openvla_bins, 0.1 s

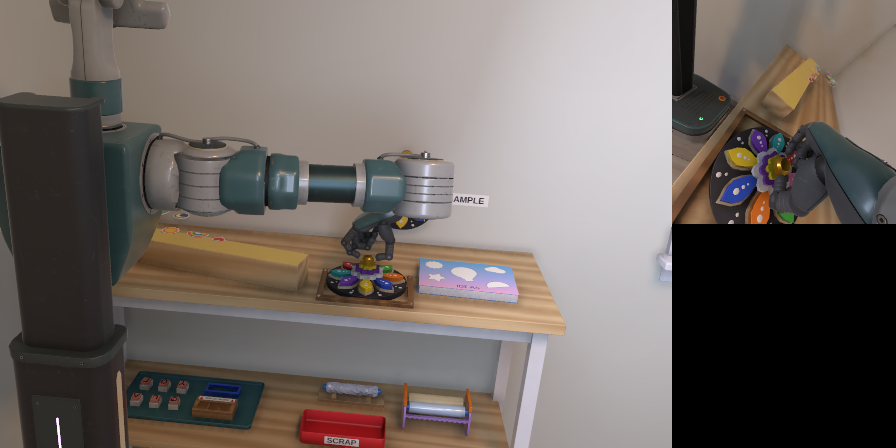R 69 79 1487, -5 94 34, -98 -12 18, 19, tips 17 23 106, 17 71 107, 6 43 74, -10 40 66, -22 40 58. Base. Camera 639, 5 -94 -34

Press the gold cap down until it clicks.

128 122 125 127 125 136 51 128 128 128 128 128 128 128 128 128 128 128 128 128 128 128 128 128 128
